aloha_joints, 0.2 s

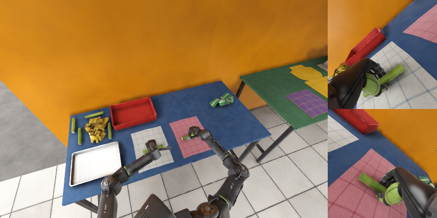R joints 55 63 -57 81 63 -47 20, 588 -433 824, 9 2 -100, 100 -2 9, 22, tips 15 28 124, 21 64 126, 4 65 126, -13 64 121, -28 60 109. L joints 73 -4 -87 68 28 -74 77, 584 -119 822, 15 -1 -99, -99 4 -15, 21, tips 15 -28 125, 21 -64 126, 4 -64 125, -12 -63 122, -27 -60 109. Torso joints 353. Base. Camera 11 -23 1909, 64 -20 -74, -32 -95 -2
[1.269, -0.073, -1.512, 1.183, 0.491, -1.286, 1.344, 0.22, 0.015, -0.028, 0.125, 0.021, -0.064, 0.126, 0.004, -0.064, 0.125, -0.012, -0.063, 0.122, -0.027, -0.060, 0.109, 0.953, 1.105, -1.001, 1.409, 1.095, -0.821, 0.348, 0.22, 0.015, 0.028, 0.124, 0.021, 0.064, 0.126, 0.004, 0.065, 0.126, -0.013, 0.064, 0.121, -0.028, 0.060, 0.109, 0.353, 0.000, 0.000, 0.000]

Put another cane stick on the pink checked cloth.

[1.270, -0.073, -1.511, 1.184, 0.491, -1.286, 1.345, 0.07, 0.015, -0.048, 0.118, 0.021, -0.052, 0.122, 0.005, -0.060, 0.124, -0.012, -0.059, 0.120, -0.027, -0.060, 0.109, 0.947, 1.105, -1.002, 1.409, 1.092, -0.816, 0.350, 0.07, 0.016, 0.048, 0.118, 0.020, 0.052, 0.122, 0.004, 0.060, 0.124, -0.012, 0.062, 0.121, -0.028, 0.061, 0.109, 0.353, 0.000, 0.000, 0.000]
